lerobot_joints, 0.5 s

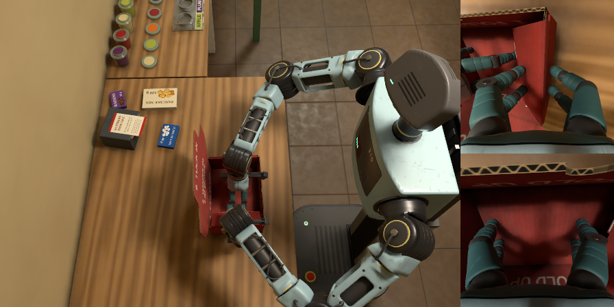R joints 60 19 -78 90 62 -91 -24, 448 -31 874, 1 0 -100, -1 100 0, 112, tips 19 -66 131, 19 67 131, -19 66 131, -19 -66 131. L joints 46 37 -54 104 68 -88 -36, 453 97 919, 1 -29 -96, -2 96 -29, 35, tips 18 26 130, 19 -25 130, -19 -24 130, -19 26 130. Torso joints 741. Base. Camera 439 514 2184, 2 -46 -89, -100 0 -3
{"right_j1.pos": 60.3, "right_j2.pos": 19.5, "right_j3.pos": -77.9, "right_j4.pos": 89.6, "right_j5.pos": 61.7, "right_j6.pos": -90.9, "right_j7.pos": -23.8, "right_grip.pos": 100, "right_thumb_x.pos": 18.7, "right_thumb_y.pos": -66.0, "right_thumb_z.pos": 131.0, "right_index_x.pos": 18.6, "right_index_y.pos": 66.5, "right_index_z.pos": 130.8, "right_middle_x.pos": -18.6, "right_middle_y.pos": 66.5, "right_middle_z.pos": 131.0, "right_ring_x.pos": -18.6, "right_ring_y.pos": -66.1, "right_ring_z.pos": 131.2, "left_j1.pos": 46.0, "left_j2.pos": 37.2, "left_j3.pos": -54.3, "left_j4.pos": 103.9, "left_j5.pos": 67.7, "left_j6.pos": -88.3, "left_j7.pos": -35.6, "left_grip.pos": 31, "left_thumb_x.pos": 18.5, "left_thumb_y.pos": 26.1, "left_thumb_z.pos": 130.4, "left_index_x.pos": 18.6, "left_index_y.pos": -24.7, "left_index_z.pos": 130.2, "left_middle_x.pos": -18.6, "left_middle_y.pos": -24.1, "left_middle_z.pos": 130.3, "left_ring_x.pos": -18.6, "left_ring_y.pos": 26.3, "left_ring_z.pos": 130.2, "t1.pos": 741.0, "forward.pos": 0.0, "left.pos": 0.0, "turn_left.pos": 0.0}

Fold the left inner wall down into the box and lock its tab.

{"right_j1.pos": 59.4, "right_j2.pos": 19.2, "right_j3.pos": -78.6, "right_j4.pos": 88.3, "right_j5.pos": 61.1, "right_j6.pos": -89.6, "right_j7.pos": -24.4, "right_grip.pos": 91, "right_thumb_x.pos": 17.7, "right_thumb_y.pos": -60.0, "right_thumb_z.pos": 133.0, "right_index_x.pos": 18.6, "right_index_y.pos": 58.5, "right_index_z.pos": 133.8, "right_middle_x.pos": -18.6, "right_middle_y.pos": 60.5, "right_middle_z.pos": 133.0, "right_ring_x.pos": -18.6, "right_ring_y.pos": -59.6, "right_ring_z.pos": 133.2, "left_j1.pos": 45.9, "left_j2.pos": 37.3, "left_j3.pos": -55.5, "left_j4.pos": 102.7, "left_j5.pos": 66.2, "left_j6.pos": -88.4, "left_j7.pos": -36.3, "left_grip.pos": 18, "left_thumb_x.pos": 18.5, "left_thumb_y.pos": 20.5, "left_thumb_z.pos": 129.3, "left_index_x.pos": 18.6, "left_index_y.pos": -15.5, "left_index_z.pos": 128.8, "left_middle_x.pos": -18.6, "left_middle_y.pos": -16.0, "left_middle_z.pos": 128.7, "left_ring_x.pos": -18.6, "left_ring_y.pos": 18.1, "left_ring_z.pos": 129.1, "t1.pos": 739.8, "forward.pos": 0.1, "left.pos": 0.0, "turn_left.pos": 0.0}
